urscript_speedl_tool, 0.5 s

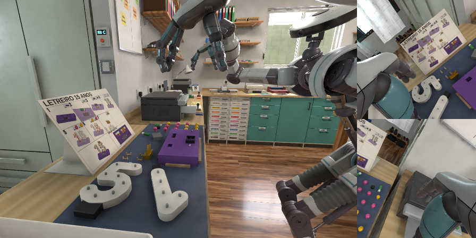R 163 -24 1126, 0 100 0, -96 0 28, 119, tips 21 -14 152, 30 130 154, 6 130 155. L 37 -16 448, 0 100 0, 96 0 -28, 119, tips 21 14 152, 30 -130 154, 6 -130 154. Base. Camera 354, 0 27 96, 100 0 0

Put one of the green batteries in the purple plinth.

speedl(in_tool([0.000, 0.000, 0.000, 0.00, 0.00, 0.00]), a=5) # right
rq_move(0) # right
set_thumb([0.000, 0.000, 0.000]) # right
set_index([0.000, 0.000, 0.000]) # right
set_middle([0.000, 0.000, 0.000]) # right
speedl(in_tool([0.000, 0.000, 0.000, 0.00, 0.00, 0.00]), a=5) # left
rq_move(0) # left
set_thumb([0.000, 0.000, 0.000]) # left
set_index([0.000, 0.000, 0.000]) # left
set_middle([0.000, 0.000, 0.000]) # left
set_base([-0.027, 0.108, 0.103])
